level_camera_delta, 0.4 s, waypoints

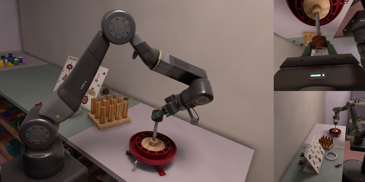R 137 408 760, -56 71 43, -60 0 -80, 49. Base. Camera 643, 4 38 93, 99 -11 0

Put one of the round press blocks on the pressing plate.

R501563501500500500490 B500500500
